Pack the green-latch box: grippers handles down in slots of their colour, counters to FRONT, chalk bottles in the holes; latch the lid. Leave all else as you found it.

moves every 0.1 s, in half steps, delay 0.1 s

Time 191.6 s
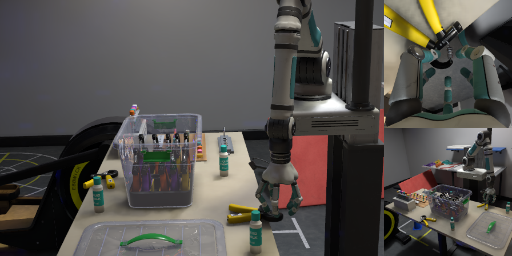C515 R558674646500600500600501491056t500465647i535489647m521529647r478530647l465488646e570514672

R512530497t500501500i499500500m499499500r501499500l501500500
R504518500t500502500i498501500m499499500r501498500l501501500
Rt500498501i502499501m502502501r499502501l498500502
hold
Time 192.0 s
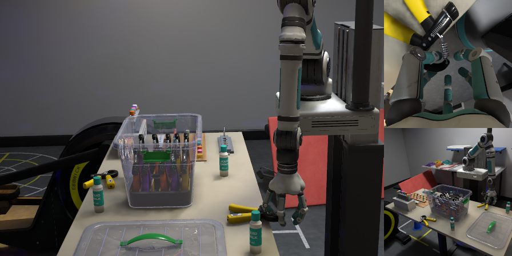C515 R560679645499600500599501489050t500467646i531490646m519526646r480527646l468490646e569518668

hold
hold
Rt500504500i498501501m498498501r502498501l504501500
Rt500505500i496502501m497497501r502496501l506502500
Rt500505500i496502500m497496500r503496500
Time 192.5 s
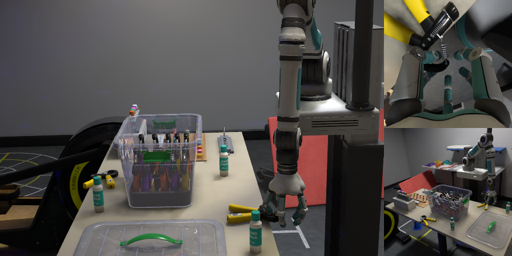C515 R560679645499600500599501489047t500469647i530490647m519526647r481526647l470490647e569518668

R502498502t500505500i494502500m496495500r504495500l506502500
Rt500505500i494502500m496495500r504495500l506502500
Rt500503500i495502500m497495500r503495500l506502500
Rt500499499i494502499m496495499r504495499l506502499
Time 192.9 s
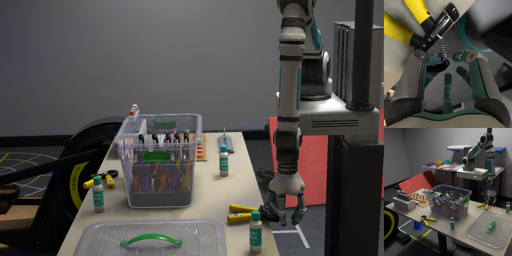C515 R560679645500600500599501489034t500474647i524492647m515520647r485520647l477493647e569518669

Ri494502499m496495499r504495499l506502499
Rt500498500i495501500m497495500r503495500l506502500
Ri495501500m497496500r503496500
Ri495501500m497496500r503496500l505501500
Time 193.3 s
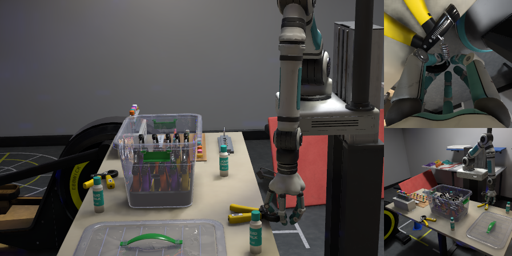C515 R560679645500600500599501489028t500472646i519494647m511515647r489515647l482495647e569518669

Ri495502500m497496500r503495500l506502500
Ri495502500m497496500r503496500l506502500
Ri495502500m497496500r503495500l506502499
Ri494502500m497495500r504495500l507502499
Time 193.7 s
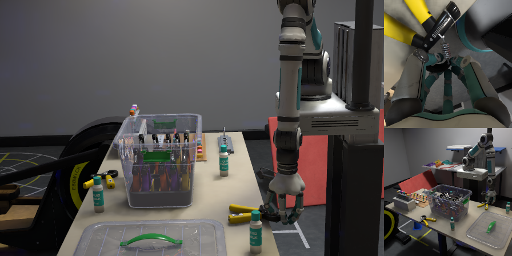C515 R560679645500600500599501489020t500472647i513496647m508511647r492510647l488497648e569518669

Ri494502499m496495499r504495499l508502501
Ri493502500m495494501r505493501l508503501
Rt500501500i492503501m495493501
Rt500505499i493503496m495493495r505492494l510504495
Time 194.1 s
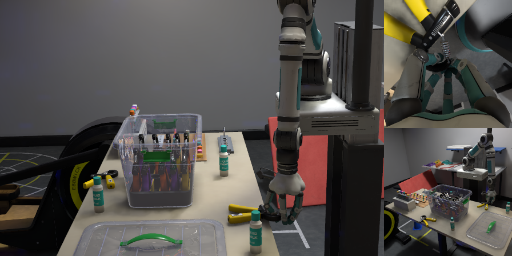C515 R560679645500600500599501489017t500472647i510496650m507509651r494509651l492496651e569518669

Ri493503493
R498486502t500506498i493503493m495493492r506492493l509505495
R496466502
R492450503l507505497
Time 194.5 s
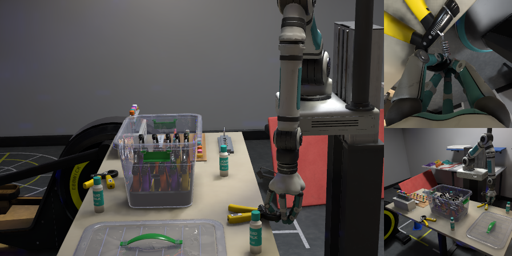C515 R560677645499600500599501489015t500473647i508496648m506508648r494508649l496496649e570515671

R490442503
R486438502
R482434502
R471430503
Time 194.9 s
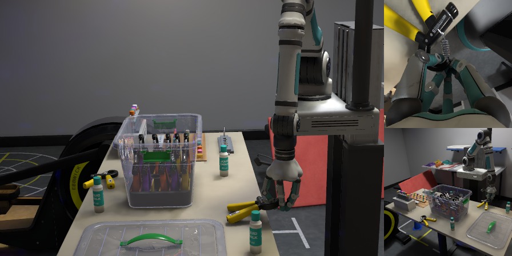C515 R557665645500600500599500489014t500474647i508496648m506508648r494508649l496496650e572506681

R462428501
R451428502
R443430503
R437432503
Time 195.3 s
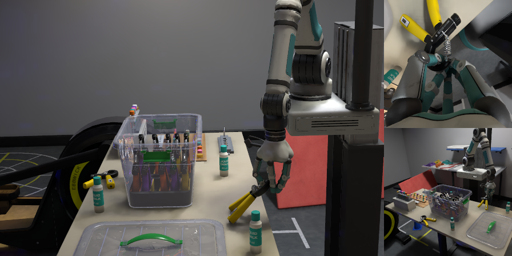C515 R548650645500600500599500489014t500475647i508496648m506508648r494508649l496496650e573499693

R437432503
R445420505500506500500
R459398509500514502500
R466384516500524504500
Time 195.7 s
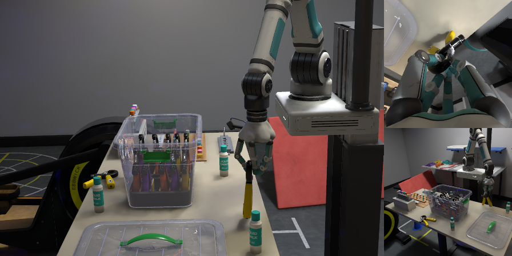C515 R535631646500600500599500485014t500475646i508496648m506508648r494508649l496496650e575494705

R465380524499536506500
R461380526499544506500
R457380525499544506500
R454382529499548506500
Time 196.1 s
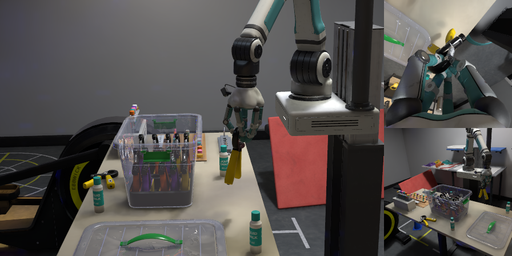C515 R526605651496600499590503457014t500475646i508496648m506508648r494508649l496496650e584490719

R450386532499554506500
R443394536497560508500
R435408541495566507500
R430426544493572507500
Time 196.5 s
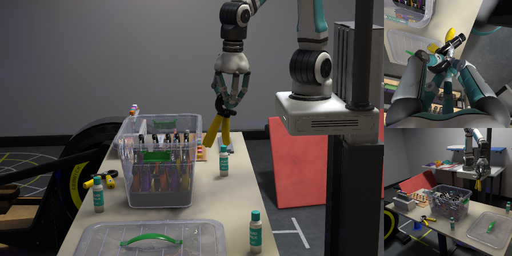C515 R514583658491600499563505422014t500475646i508496648m506508648r494508649l496496650e589489726

R428448544493574509500
R429466542491574509500
R430482544491574509500
R430494544489572511500
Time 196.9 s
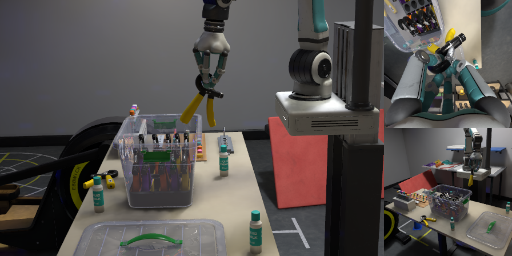C515 R500575666486599499519502402014t500475646i508496648m506508648r494508649l496496650e588489726

R430500544489572511500
R430502544487574509500
R430506544485574508500
R430512544483572510500
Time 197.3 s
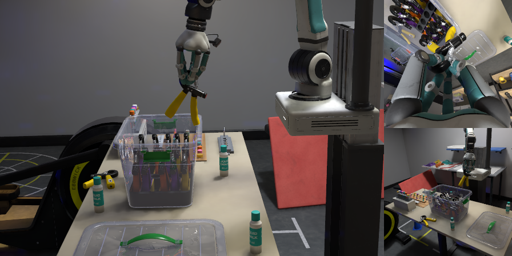C515 R483576676479598499459490409014t500475646i508496648m506508648r494508649l496496650e583490724

R430518544483572510500
R432524544483572510500
R432528542481570510500
R432532542479570510500
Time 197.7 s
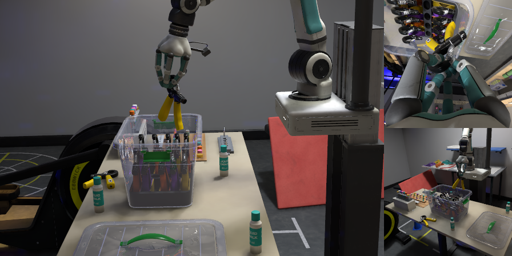C515 R469581684473596499424478439014t500475646i508496648m506508648r494508649l496496650e575491722

R434536543479568510500
R443534538481560508500
R458528529485546506500
R476518517491528505500
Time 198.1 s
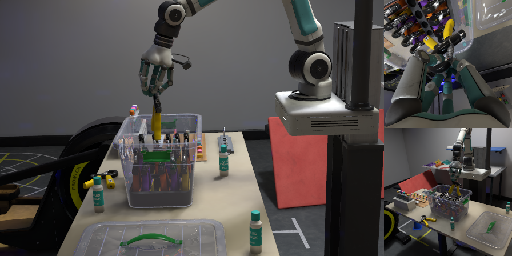C515 R455589692467595499407468483014t500475646i508496648m506508648r494508649l496496650e566494721

R491506509496512503500
hold
hold
hold
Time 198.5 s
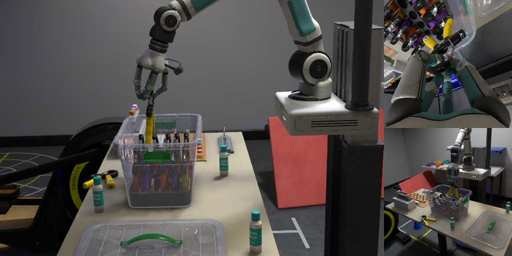C515 R453591693465594499406465493014t500475646i508496648m506508648r494508649l496496650e565494721

hold
R504524500501500494500
R506554501499500490500
R506576501499500492500
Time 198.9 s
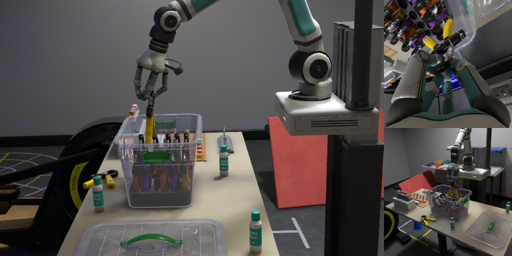C515 R453596693469595499405469492014t500475646i508496648m506508648r494508649l496496650e562495720

R504582502500500496500
R504584502
R504582502
R506570503
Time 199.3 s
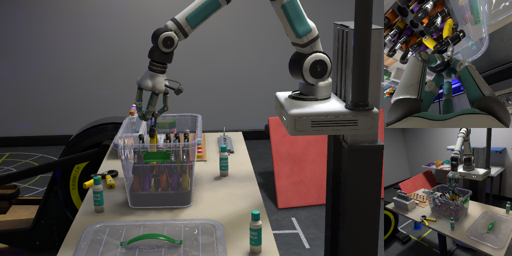C515 R453615693471596500405471492014t500475646i508496648m506508648r494508649l496496650e554499718

R506558503
R506546503
R504540500
R502530500
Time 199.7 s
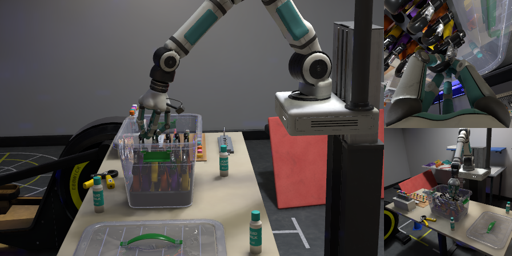C515 R454626693471596500405471492014t500475646i508496648m506508648r494508649l496496650e548502716

R502524502
R504520502
R504518502
R502510502
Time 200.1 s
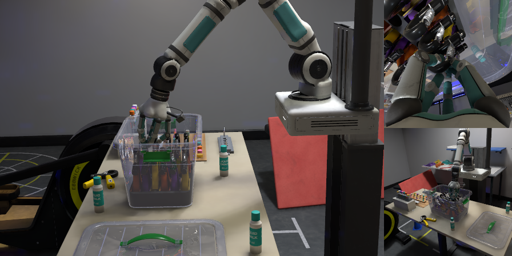C515 R454632693471596500405471492014t500475646i508496648m506508648r494508649l496496650e546504715

hold
hold
Ri494503496m495494496
R502502502t500500499i501501498m499500498r501499497l498502500
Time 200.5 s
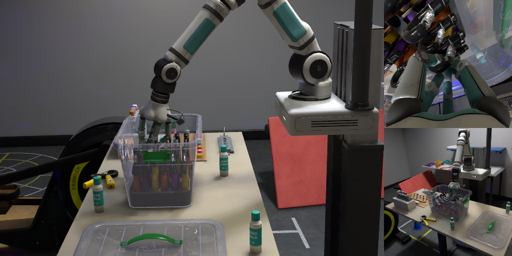C515 R454632693470596500405470492014t500475646i509496648m506508648r494508649l496496650e545504715

R502502504t500495500i514497499m508511499r492511498l483497500
Rt500491501i522494500m513518499r487518498l473494498
Rt500492501i521494501m512517500r487517499l471492498
Rt500495500i514496500m508512500l475492495
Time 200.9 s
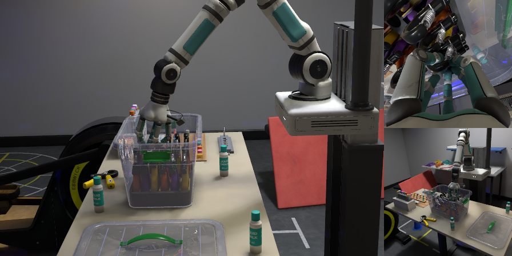C515 R454633693471596500405471492037t500467647i523492647m514519647r486519647l482495648e545504715

Rl482494495
Rt500500499l495498499
Rt500501500r500501500l501500502
Rl505501502
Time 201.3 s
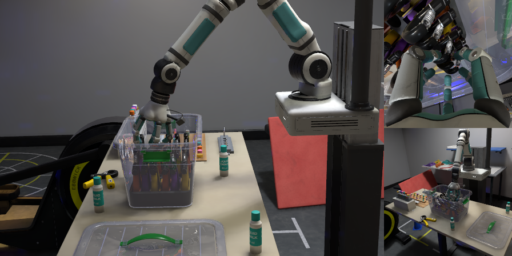C515 R454632693471596500405471492052t500465646i532490646m520527647r480527647l463488645e545504715

hold
R503498504
hold
R502498504
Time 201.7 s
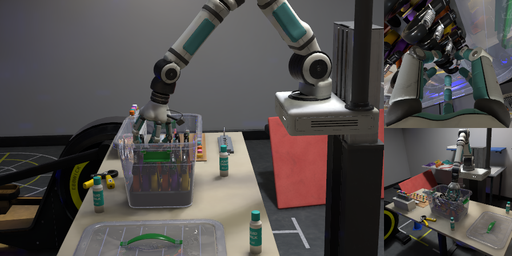C515 R454632693471596500405471492052t500466647i532490646m520528647r480528647l467489646e545504715

R502498504
hold
R503498504
hold
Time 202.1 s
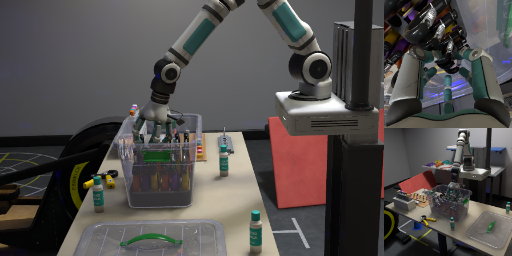C515 R454632694471596500405471492052t500466647i532490646m520528647r480528647l468489646e545504716

R502496504
R502496504
R502498504
hold
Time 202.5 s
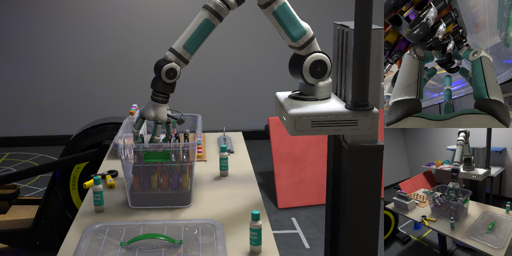C515 R454632694471596500405471492052t500466647i533490646m520528647r480528647l468489646e545504716

hold
hold
R500474504t500497500i503499500m502503500r498503500l497499501
R495452509498506500500t500493500i507498500m504506500r496505500l493498501
R476440531492524497500t500490500i509497500m506508500r494508500l490497500
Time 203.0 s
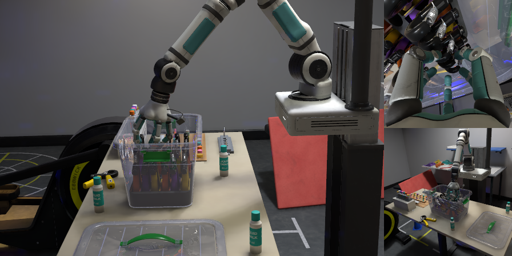C515 R453628695471596500405471494058t500463647i535489646m521530647r479530647l465488647e547503717

R453440555487542492500t500489500i511496500m507509500r493509500l489497500
R435442573485554490500
R428446580485560488500
R426448584485564488500
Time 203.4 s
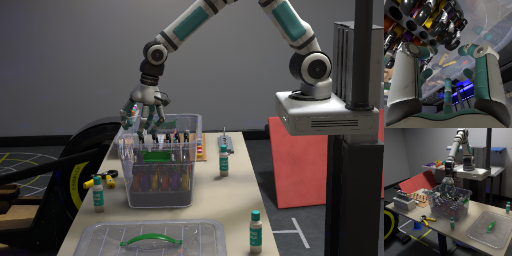C515 R441616709478597499408479532079t500452647i545485647m528538647r472538647l455486647e543505722

R426448584487564490500
R425458586489566491500
R423474587489568491500
R423502587491568489500
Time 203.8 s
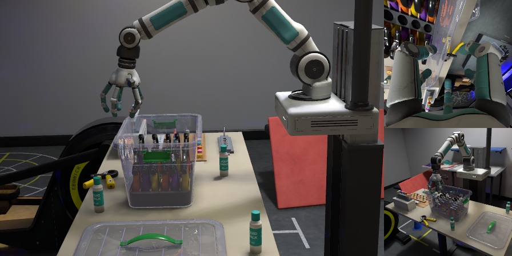C515 R424607726485599499433491574080t500452647i546485647m528539647r472539647l455485647e531514728

R426528584493566489500
R435560573495558493500
R446582560497548496500
R458594547498536496500
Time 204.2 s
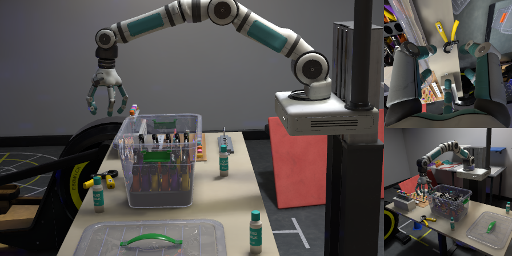C515 R410619742493600500470498595080t500452647i546485647m528539647r472539647l454485647e514536735

R467596536498528498500
R479580526500520500500
R488556517500512500500
R495526507500506500500
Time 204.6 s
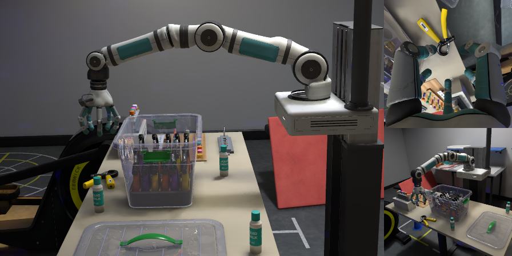C515 R405635747495600500485499599080t500452647i546485647m528539647r472539647l454485647e507554738

hold
hold
hold
hold
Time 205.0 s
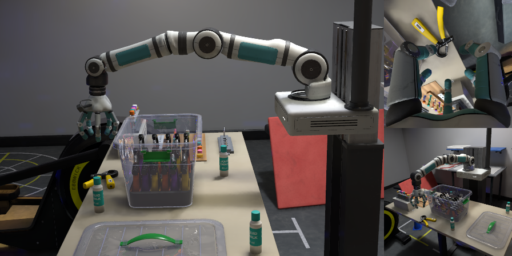C515 R404637748495600500487499599080t500452647i546485647m528539647r472539647l454485647e507556738

hold
hold
R504498498
hold
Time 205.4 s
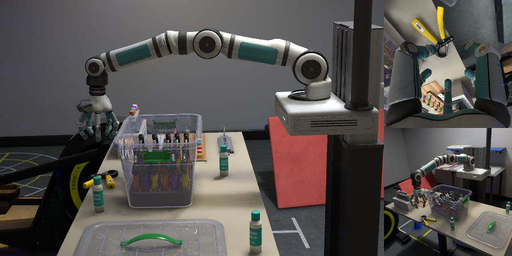C515 R404637748495600500487499599080t500452647i546485647m528539647r472539647l454485647e507556738

R502498500
hold
hold
R504522497
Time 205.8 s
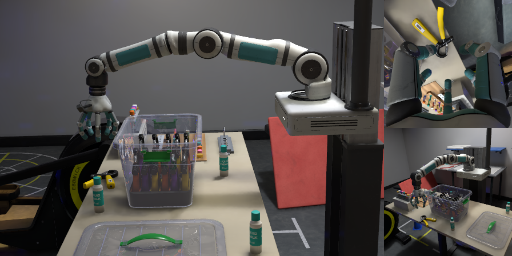C515 R404638748495600500487499599080t500452647i546485647m528539647r472539647l454485647e507556738

R507550489
R508576483
R506586481
R508594481
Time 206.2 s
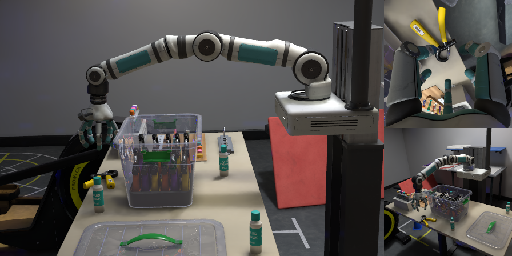C515 R405650745495600500487499599080t500452647i546485647m528539647r472539647l454485647e506561737

R508588485
R505576489
R505564493
R504550497
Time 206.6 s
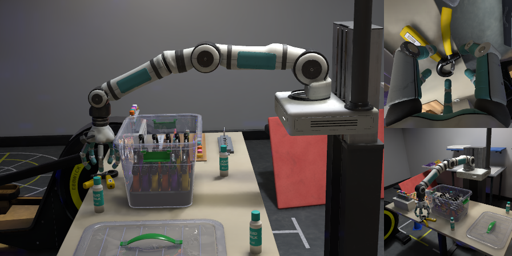C515 R406668742495600500487499599080t500452647i546485647m528539647r472539647l454485647e504571735

R502538500
R502520500
hold
hold
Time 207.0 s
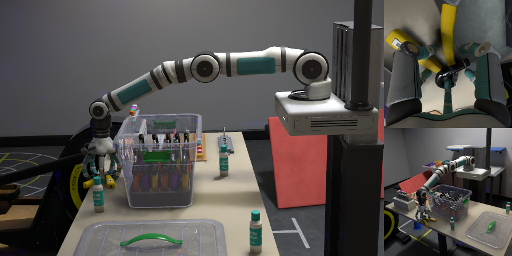C515 R406675741495600500487499599080t500452647i546485647m528539647r472539647l454485647e504576735

hold
Rt500502500i498501500m499498500r501498500l502500500
Rt500506500i495502500m497495500r504495500l505502500
Rt500509500i492503500m495493500r506493500l509503500
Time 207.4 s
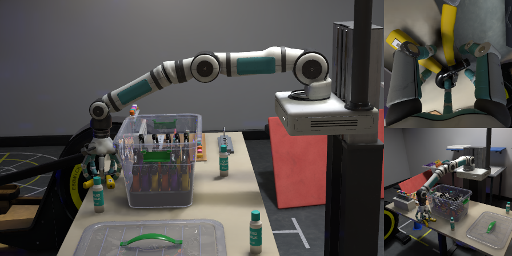C515 R406675741495600500487499599076t500454647i544486647m527537647r473537647l456486647e504576735

Rt500510500i490503500m494491500r507491500l510503500
Rt500511500i489503500m493491500r507491500l511503500
Rt500511500i489503500m493491500r507490500l505501500
Rt500511500i498500500m497496500l498499500
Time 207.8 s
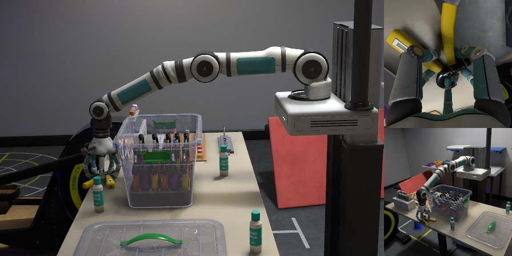C515 R406675742495600500487499599051t500468647i534489647m521528647r481527647l465488648e504576735

Rt500505500i502499499m501501499r504494499
Ri497501499m498497499r501498499l505502499
Rt500502498i491503497m494493497r504495497l510504497
Rt500506497i486505496m491489496r506491495l514505496
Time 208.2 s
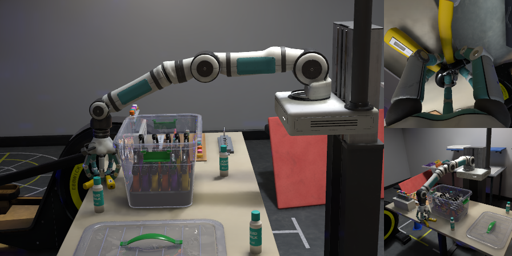C515 R406675742495600500487499599041t500473646i532490646m519526647r484522646l465489647e504576735

Rt500507496i486504495m491489495r507491495l514504495
Ri489503496r505493496l514504495
Rt500502499
R504494500m494493496
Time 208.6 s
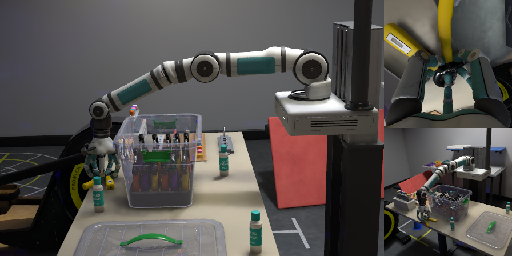C515 R406675742495600500487499599030t500479643i528492645m517521645r487518644l467488647e504576735

R504472500
R502448500l513506495
R502436502
R504444500
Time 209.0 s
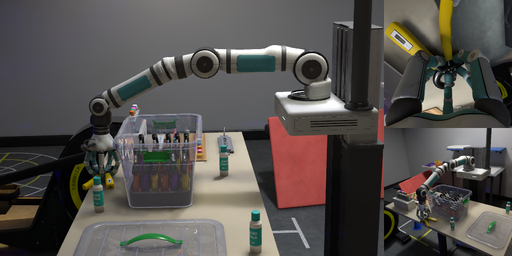C515 R406667741495600500486499599028t500480643i526492645m517519644r489516643l467487647e505568735

R504464500
hold
hold
hold
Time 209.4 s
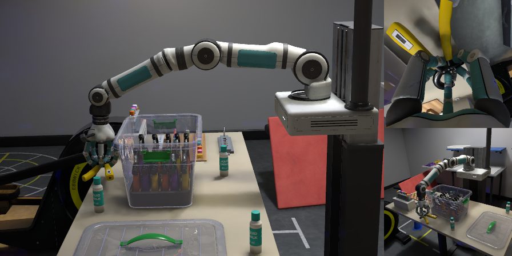C515 R406663741495600500487499599028t500480643i526492645m517519644r489516643l467487647e505565735

hold
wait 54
R512510501
R518522500
R520528500
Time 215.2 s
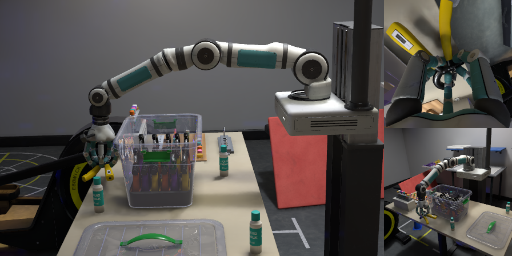C515 R408665741495600500487499599028t500480643i526492645m517519644r489516643l467487647e505564735

R518526500
R512526501
R506522501
R504520500
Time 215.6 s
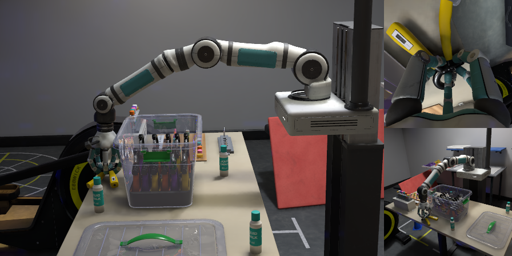C515 R410671741495600500487499599027t500480643i526492645m516519644r489516643l467487647e505565735

R504518500
R502510502
hold
R504500500
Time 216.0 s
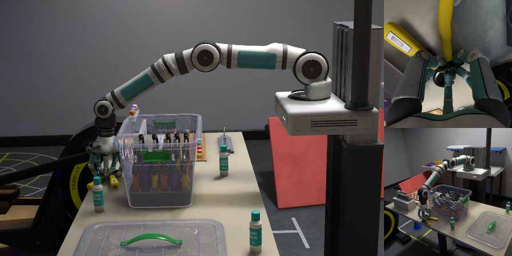C515 R410674742495600500487499599027t500480643i526492645m515519644r489516643l467488647e505567735

hold
hold
hold
hold
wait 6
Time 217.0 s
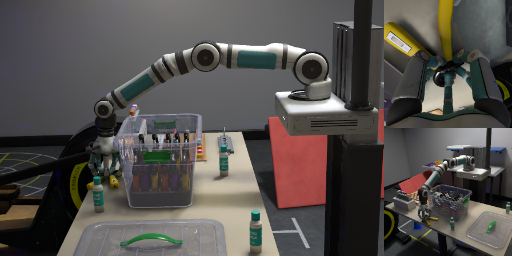C515 R410674741494600500487499599027t500480643i526492645m515519644r489516643l467488647e505566735

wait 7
Rt500498500i494501497m496497498r500498499l511505495
Rt500490502i502499500m501504500r495506502l504503498
Rt500481503i512495501m508513502r488515503l495500499
Rt500479503i515494502m510516502r486518503l492499500
Ri515493502m510516502r489514502l491498500
Ri508497501m505508501
